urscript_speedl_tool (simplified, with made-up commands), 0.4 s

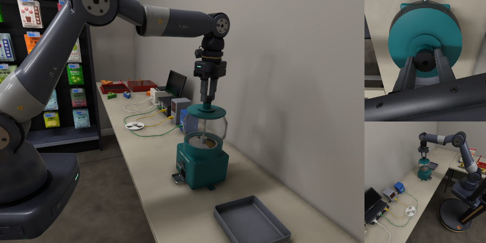R 98 195 693, 0 100 0, 73 0 68, 32. Camera 518, 2 39 92, 100 -5 0

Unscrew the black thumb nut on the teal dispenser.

speedl(in_tool([0.000, 0.000, 0.000, -0.02, -0.01, -1.93]), a=5)
rq_move(196)
